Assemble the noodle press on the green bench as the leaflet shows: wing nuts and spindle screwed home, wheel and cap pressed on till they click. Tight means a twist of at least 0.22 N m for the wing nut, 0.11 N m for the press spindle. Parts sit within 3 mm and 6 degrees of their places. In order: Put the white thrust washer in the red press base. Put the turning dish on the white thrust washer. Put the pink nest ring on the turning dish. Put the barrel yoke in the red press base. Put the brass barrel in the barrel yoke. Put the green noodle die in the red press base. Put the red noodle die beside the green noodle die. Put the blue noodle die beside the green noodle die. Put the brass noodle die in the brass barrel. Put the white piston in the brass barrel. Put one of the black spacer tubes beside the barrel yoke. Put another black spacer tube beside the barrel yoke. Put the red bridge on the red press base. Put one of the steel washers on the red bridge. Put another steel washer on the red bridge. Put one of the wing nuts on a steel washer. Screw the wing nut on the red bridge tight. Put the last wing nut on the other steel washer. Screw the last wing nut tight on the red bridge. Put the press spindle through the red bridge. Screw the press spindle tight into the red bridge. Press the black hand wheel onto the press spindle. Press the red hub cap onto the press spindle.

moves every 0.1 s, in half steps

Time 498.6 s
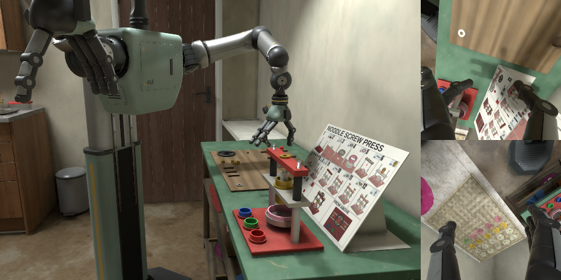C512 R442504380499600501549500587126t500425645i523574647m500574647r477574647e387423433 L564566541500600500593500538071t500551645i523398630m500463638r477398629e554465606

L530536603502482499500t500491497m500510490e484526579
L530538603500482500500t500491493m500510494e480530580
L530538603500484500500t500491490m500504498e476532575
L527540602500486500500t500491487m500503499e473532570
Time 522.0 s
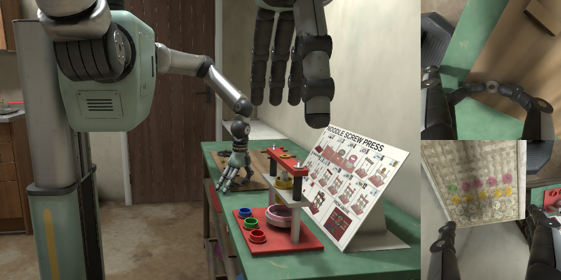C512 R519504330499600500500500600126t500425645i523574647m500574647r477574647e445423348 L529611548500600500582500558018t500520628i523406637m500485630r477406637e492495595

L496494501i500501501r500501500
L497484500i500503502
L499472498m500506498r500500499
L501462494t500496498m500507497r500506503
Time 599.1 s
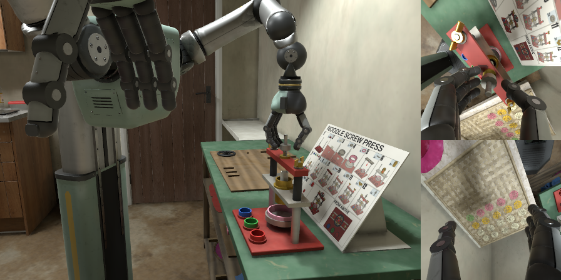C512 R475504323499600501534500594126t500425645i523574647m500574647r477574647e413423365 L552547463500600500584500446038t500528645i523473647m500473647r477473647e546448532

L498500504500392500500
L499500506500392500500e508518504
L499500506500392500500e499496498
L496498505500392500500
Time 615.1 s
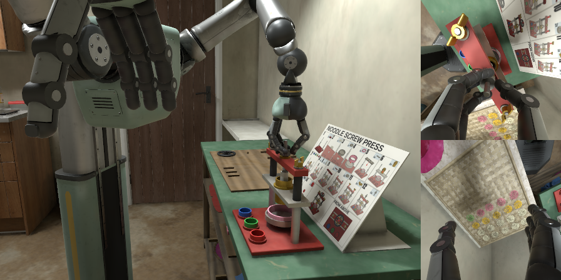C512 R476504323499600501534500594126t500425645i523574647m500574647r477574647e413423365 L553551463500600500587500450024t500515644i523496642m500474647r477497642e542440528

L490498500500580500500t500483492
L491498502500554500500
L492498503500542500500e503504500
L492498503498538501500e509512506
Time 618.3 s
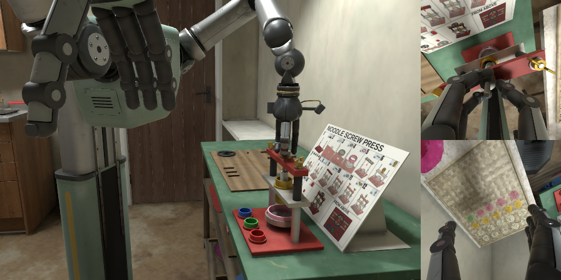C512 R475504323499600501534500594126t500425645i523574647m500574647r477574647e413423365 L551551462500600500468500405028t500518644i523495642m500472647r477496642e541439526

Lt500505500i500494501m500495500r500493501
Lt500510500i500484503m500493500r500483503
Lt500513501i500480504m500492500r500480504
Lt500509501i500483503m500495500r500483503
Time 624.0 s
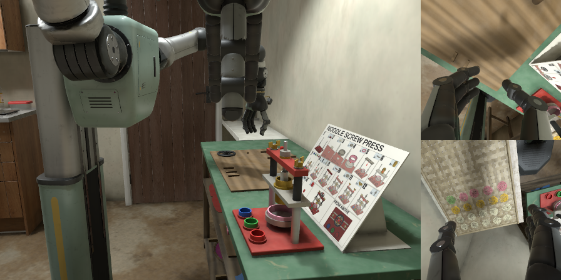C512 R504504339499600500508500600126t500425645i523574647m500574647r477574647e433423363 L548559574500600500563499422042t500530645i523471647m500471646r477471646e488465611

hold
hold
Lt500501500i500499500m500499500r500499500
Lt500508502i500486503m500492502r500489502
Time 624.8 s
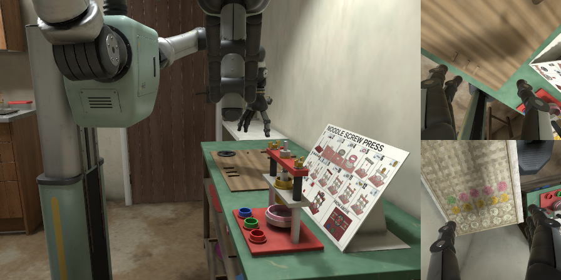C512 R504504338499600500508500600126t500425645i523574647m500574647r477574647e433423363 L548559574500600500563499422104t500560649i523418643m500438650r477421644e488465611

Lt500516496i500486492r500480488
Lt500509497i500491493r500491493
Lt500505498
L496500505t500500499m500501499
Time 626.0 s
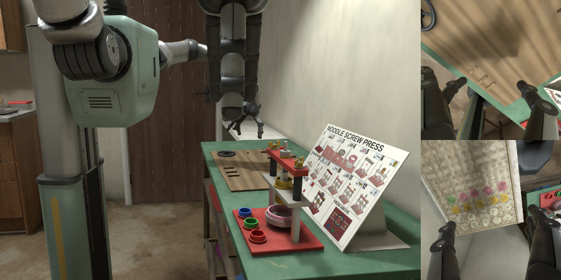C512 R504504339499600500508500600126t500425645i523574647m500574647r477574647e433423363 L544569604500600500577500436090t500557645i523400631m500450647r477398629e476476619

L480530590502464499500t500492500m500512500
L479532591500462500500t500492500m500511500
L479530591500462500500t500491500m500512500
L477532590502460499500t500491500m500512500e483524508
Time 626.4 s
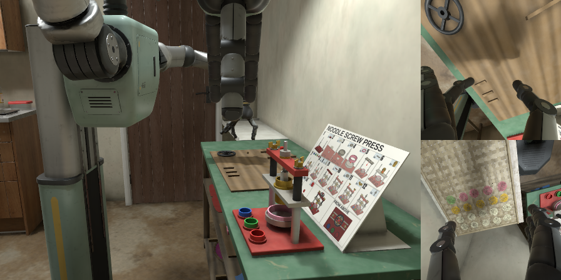C512 R504504339499600500508500600126t500425645i523574647m500574647r477574647e433423363 L539576624500600499592500461068t500549645i523400631m500464647r477398629e470482622

L475532586502462499500t500491500m500510500e488526507
L472534586503464500500t500491500m500505500e492516503
L468536584503466500500t500491500m500504500e498512501
L467536582502470499500t500491500m500502500e500514500
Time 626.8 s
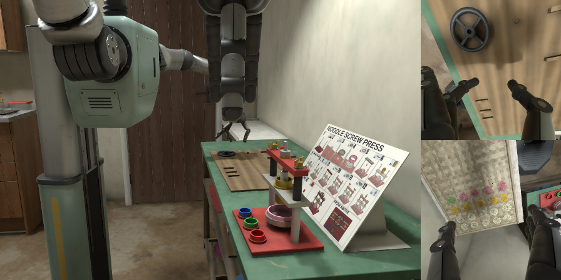C512 R505504339499600500508500600126t500425645i523574647m500574647r477574647e433423363 L533585643500600499599500487051t500539645i523400631m500471647r477398629e468487623

L466536578502478499500t500490500
L466534571502484499500t500496499i500498498m500507498r500501501
L470530560502490499500t500489497i500501500m500519494r500504503
L473526550502494499500t500498500i500498498m500499501r500499500
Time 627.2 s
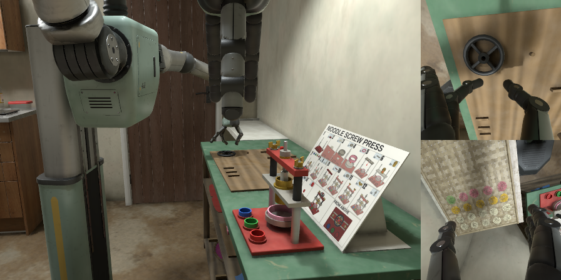C512 R505504339499600500508500600126t500425645i523574647m500574647r477574647e433423363 L527592658500600500600500498030t500530644i523402633m500482644r477400631e469489622

L476522541t500498500i500496496m500493502
L482518529t500500501i500493494e510516497
L488512517i500496496e507516500
L490508510i500496496
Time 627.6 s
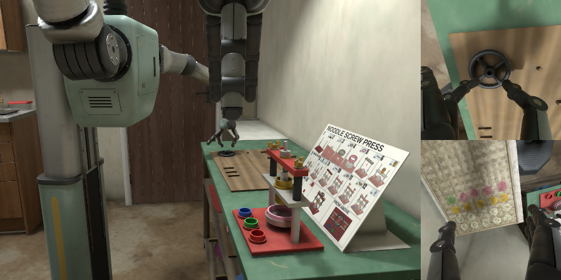C512 R505504339499600500508500600126t500425645i523574647m500574647r477574647e433423363 L523596664500600500600500499040t500530645i523399631m500473647r477397629e471492622

Li500498498
hold
Li500497498
Li500496497
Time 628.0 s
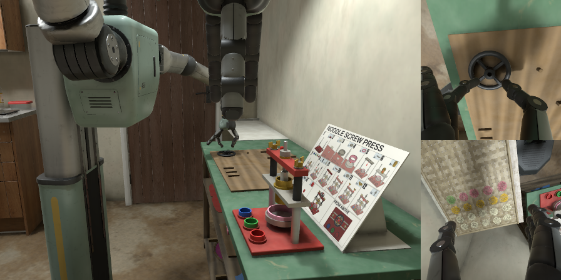C512 R505504339499600500508500600126t500425645i523574647m500574647r477574647e433423363 L523597665500600500600500499040t500530645i523399630m500472647r477397629e471492622

Li500498498
hold
hold
Li500498498
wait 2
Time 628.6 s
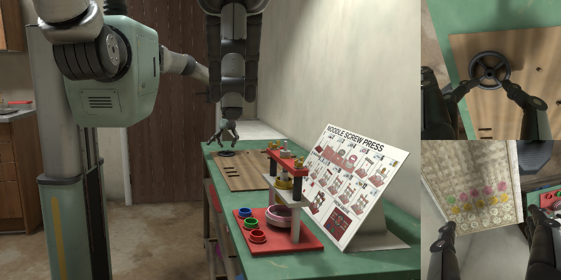C512 R505504339499600500508500600126t500425645i523574647m500574647r477574647e433423363 L523597665500600500600500499040t500530645i523399631m500472647r477397629e471492622

L496514501
L494528502500502500500
L493534500
L496532501t500498500i500498498m500502500
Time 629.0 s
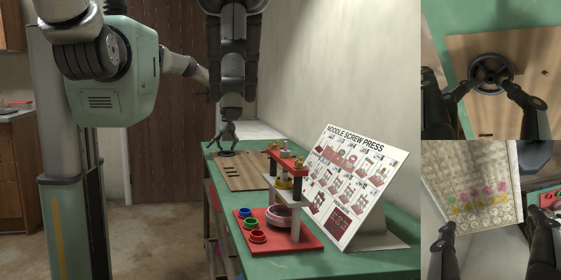C512 R505504339499600500508500600126t500425645i523574647m500574647r477574647e433423363 L523601665500600500600500498040t500530645i523399631m500472647r477397629e473494621

L499522498t500495500m500505500
L499512498t500492500m500508500
L499504498t500489500m500510500
Lt500488500m500511500
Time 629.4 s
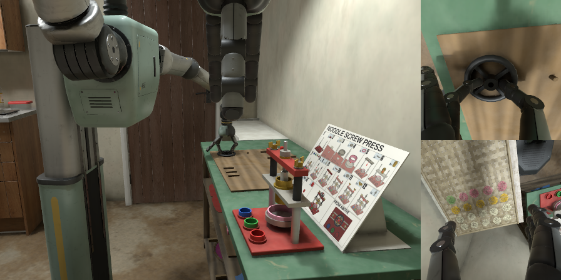C512 R505504339499600500508500600126t500425645i523574647m500574647r477574647e433423363 L523606665500600500600500498026t500523645i523400632m500479647r477397629e474496620

Lt500493498i500498498m500511497r500502502
Lt500485493i500501501m500525488r500505505
Lt500475487i500504503m500539476r500506505
Lt500473486i500506505m500539475r500507505
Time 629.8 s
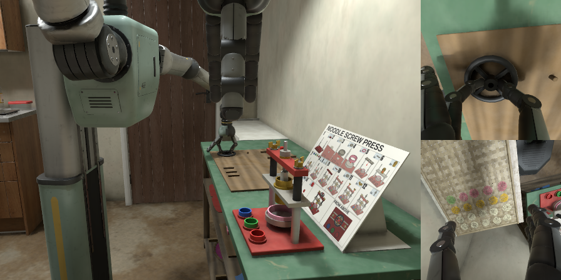C512 R505504339499600500508500600126t500425645i523574647m500574647r477574647e433423363 L523606665500600500600500498020t500519644i523402633m500483646r477401632e474496620

Lt500472486i500507505m500540476r500506505
Lt500478490i500507505m500533483r500507505
Lt500484494i500507505m500525489r500507504
Lt500488496i500507504m500520493r500507504
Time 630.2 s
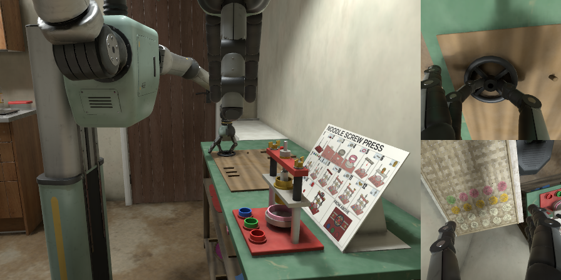C512 R505504339499600500508500600126t500425645i523574647m500574647r477574647e433423363 L523606665500600500600500498019t500519644i523410639m500482646r477410639e474496620

Li500504503m500520492r500507504
Lr500507504
Li500502501r500507504
Li500498499r500506503
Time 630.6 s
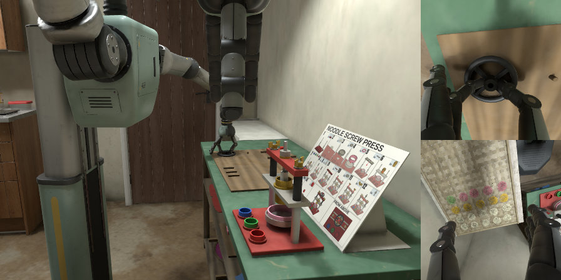C512 R505504339499600500508500600126t500425645i523574647m500574647r477574647e433423363 L523606665500600500600500498020t500520645i523414642m500482646r477418643e474496620

hold
Li500499499r500503501
Li500499499
Lt500490497m500516494
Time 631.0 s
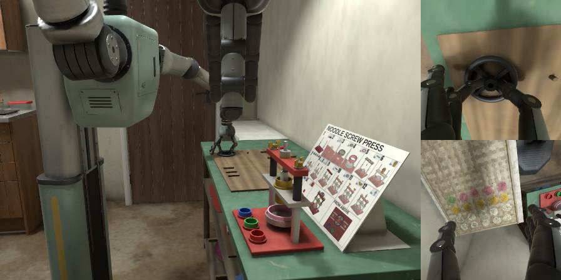C512 R505504339499600500508500600126t500425645i523574647m500574647r477574647e433423363 L523606665500600500600500498020t500520645i523413641m500482646r477422645e474496620

Lt500497499i500499499m500505498r500499500
Lt500501500m500499500
Li500500501
Lt500501500i500501501
Lm500499500
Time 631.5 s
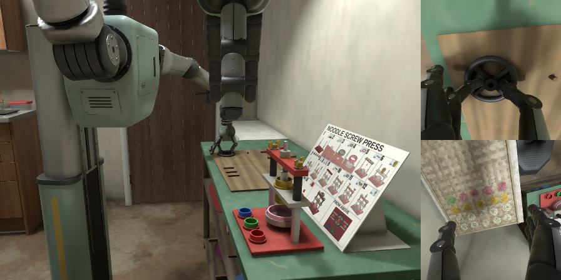C512 R505504339499600500508500600126t500425645i523574647m500574647r477574647e433423363 L523606665500600500600500498024t500522645i523413641m500480647r477421645e474496620

Lt500503500i500500501m500498500
Lt500505500i500494496m500495500r500492496
Li500491494m500496500r500486492
Li500494496r500486492
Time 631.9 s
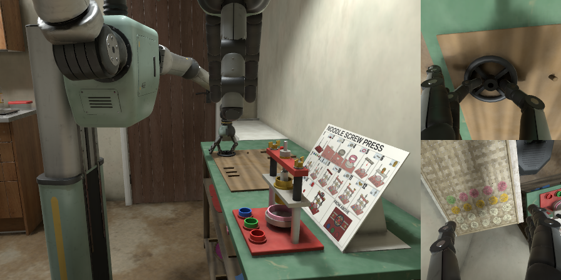C512 R505504339499600500508500600126t500425645i523574647m500574647r477574647e433423363 L523606665500600500600500498033t500526645i523407637m500476647r477411640e474496620

Lt500501500i500491492r500488492
L498498497i500492493r500491493
L496498495t500498500i500492493m500503500r500492493
Lt500495500m500506500
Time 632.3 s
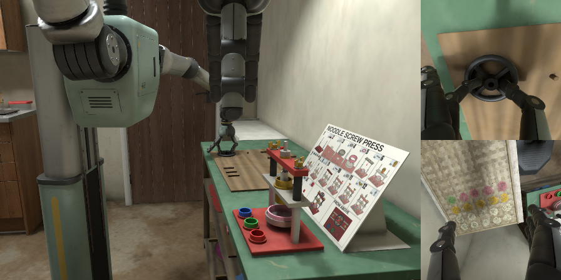C512 R505504339499600500508500600126t500425645i523574647m500574647r477574647e433423363 L522606665500600500600500498032t500526645i523402633m500477647r477402633e474496620

Lt500491500m500509500
Lt500489500m500511500
Lt500495500m500506500
Lt500491496i500499499m500517493r500498498
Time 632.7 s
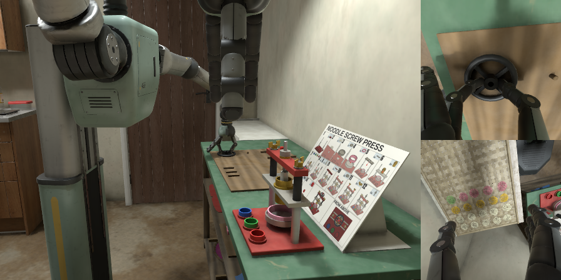C512 R505504339499600500508500600126t500425645i523574647m500574647r477574647e433423363 L523606665500600500600500498022t500521646i523400631m500481648r477401632e474496620

L497500500t500480490i500502501m500532482r500501501
Lt500472485i500505504m500541473r500504503
Li500506505r500506504
Lt500471485i500505503m500541474r500506505
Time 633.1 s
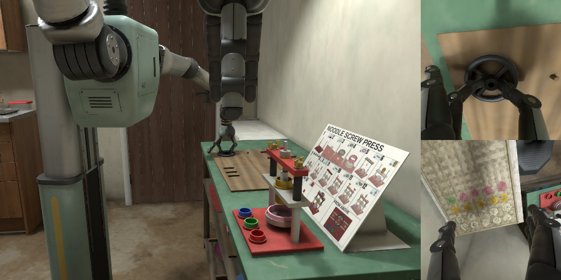C512 R505504339499600500508500600126t500425645i523574647m500574647r477574647e433423363 L522606665500600500600500498018t500519644i523407638m500483646r477406636e474496620

Lt500472486i500503502m500541475r500507504
Li500502502r500507504
Li500506503r500507504
L499494498i500504502r500507504
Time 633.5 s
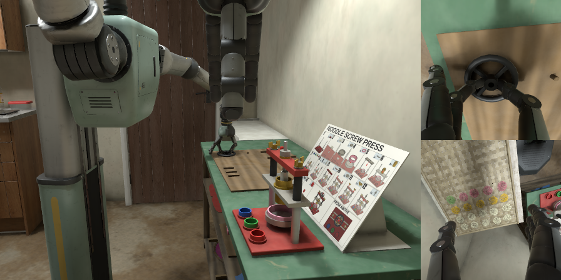C512 R505504339499600500508500600126t500425645i523574647m500574647r477574647e433423363 L522606665500600500600500498018t500519644i523411640m500483646r477413641e474496620

L500476493i500501500r500507504
L505456484
L515440456
L525434426
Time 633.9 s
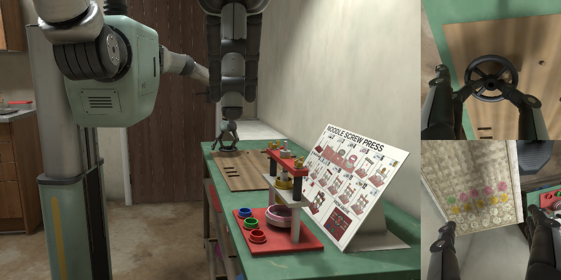C512 R505504339499600500508500600126t500425645i523574647m500574647r477574647e433423363 L525597658501600500600499498018t500519644i523417644m500483646r477420644e469492622

L530434407498496501500
L534440399498494501500
L536446395498492501500
L535448394500490500500
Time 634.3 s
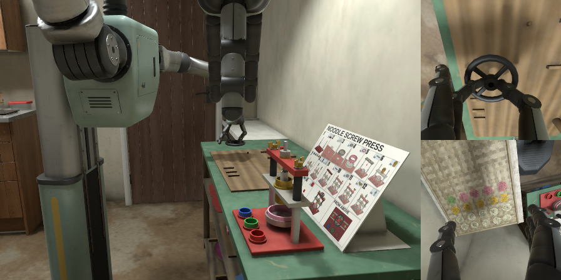C512 R505504339499600500508500600126t500425645i523574647m500574647r477574647e433423363 L533584636500600500600500503018t500519644i523417644m500483646r477420645e464489624

L533450395500486500500
L532450393498484501500
L531452392498484501500
Re503500500 L533454390498482501500e546480485
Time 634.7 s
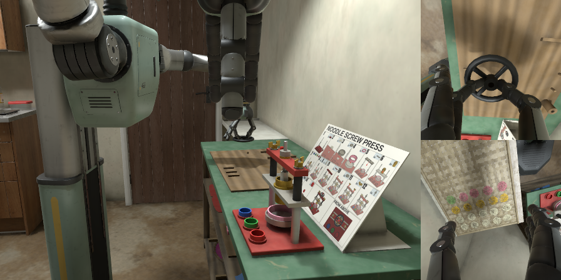C512 R505504339499600500508500600126t500425645i523574647m500574647r477574647e433423363 L540573613500600500599500515018t500519644i523417644m500483646r477420645e469487623

L531456392498480501500e551472482
L530454390500480500500e555462476
L524458389500478500500e557460472
L523456388500478500500e562454466
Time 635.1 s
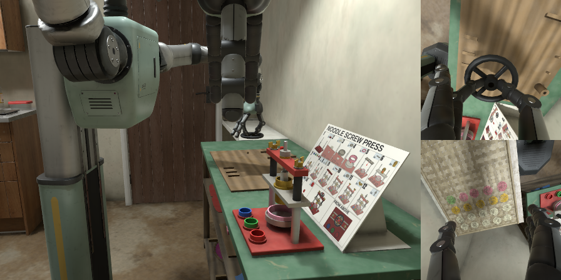C512 R505504339499600500508500600126t500425645i523574647m500574647r477574647e433423363 L546565591500600500596499528018t500519644i523417644m500483646r477420645e480480618

L519458388498478501500e563442458
L519460386498476501500e564434449
L516460385500476500500e562444446
L515462386500476500500e560446440
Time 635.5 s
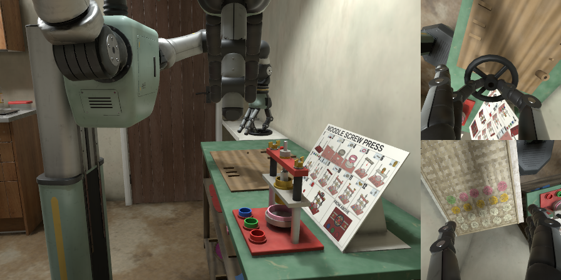C512 R505504338499600500508500600126t500425645i523574647m500574647r477574647e433423363 L551556563500600501588500547018t500519644i523417644m500483646r477420645e494467608

L510466387500476500500e558454437
L507466387500478500500e557464432
L507466382497478500500e550458427
L506468385497478500500e546456421
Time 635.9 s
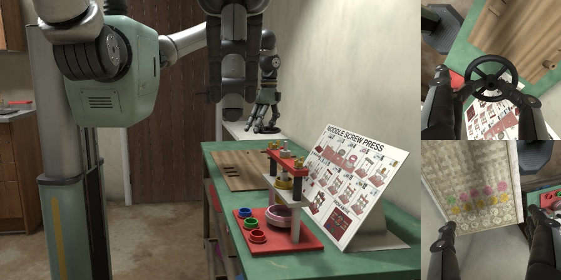C512 R505504338499600500508500600126t500425645i523574647m500574647r477574647e433423363 L553548537500600500579500561018t500519644i523417644m500483646r477420645e506457593

L505468386500480500500e546468418
L502468383500482500500e544474415
L501472384499484498500e533464408
L501472384499484498500e528468404
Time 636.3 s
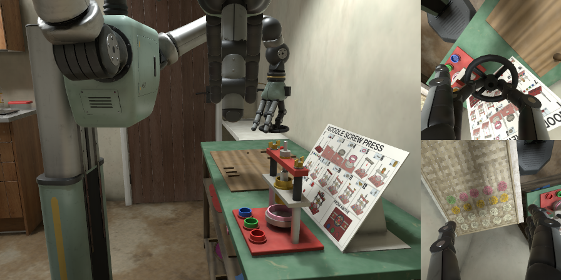C512 R505504338499600500508500600126t500425645i523574647m500574647r477574647e433423363 L554542511500600501570499572018t500519644i523417644m500483646r477420645e514449573

L499472386499486498500e526482405
L498474384497490500500e524490402
L498474384498492501500e519492398
L496476385500492500500e505480391
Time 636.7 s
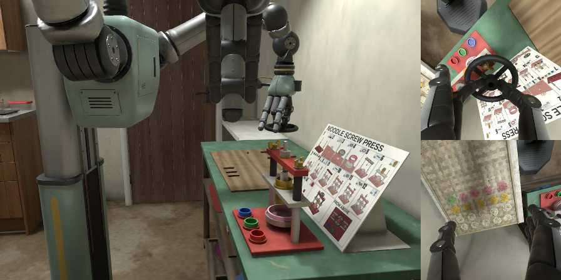C512 R505504338499600500508500600126t500425645i523574647m500574647r477574647e433423363 L554537488499600500564500577018t500519644i523417644m500483646r477420645e519445551

L496482395e498482394
L496484405e496494408
L495492424e498506427
L497498442e498508441
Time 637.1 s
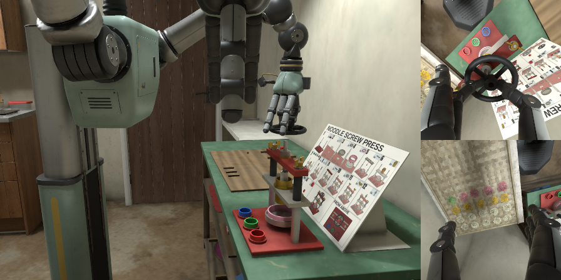C512 R504504338499600500508500600126t500425645i523574647m500574647r477574647e433423363 L553535464499600501563500578018t500519644i523417644m500483646r477420645e518443531

L498504464
L498506481
L498504494
hold
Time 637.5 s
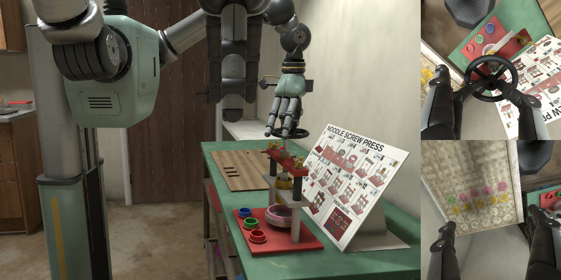C512 R505504338499600500508500600126t500425645i523574647m500574647r477574647e433423363 L553536460499600501563500578018t500519644i523417644m500483646r477420645e519445525

L498498504499500498500
hold
hold
hold
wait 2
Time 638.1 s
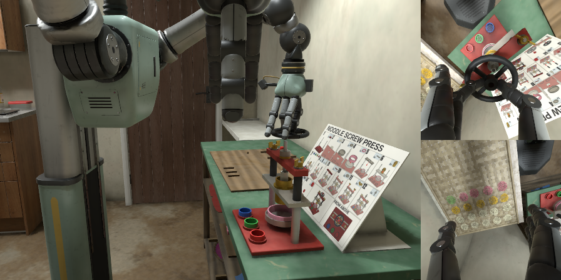C512 R505504338499600500508500600126t500425645i523574647m500574647r477574647e433423363 L553536460500600500563500578018t500519644i523417644m500483646r477420645e519445525

L496498505
hold
hold
hold
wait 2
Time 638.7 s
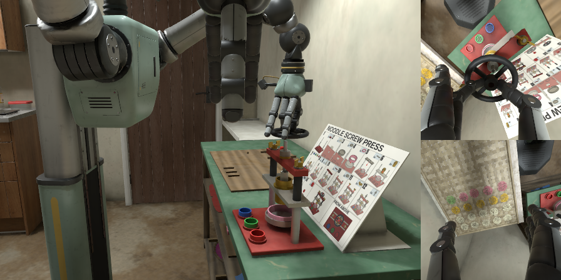C512 R505504338499600500508500600126t500425645i523574647m500574647r477574647e433423363 L553536461500600500563500578018t500519644i523417644m500483646r477420645e519445526

hold
L495502506498506501500
L493506510498512501500
L491508514498516501500
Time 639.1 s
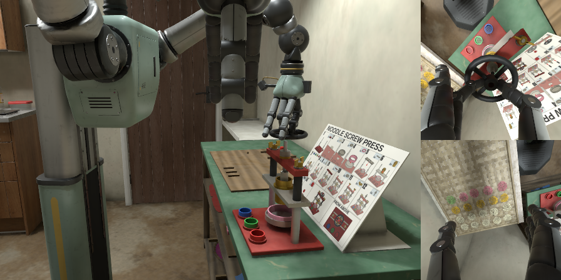C512 R505504338499600500508500600126t500425645i523574647m500574647r477574647e433423363 L552537462499600500567501574018t500519644i523417644m500483646r477420645e519445527

L490510513498516501500
L493512510497510500500
L495516506497506500500
L498516504
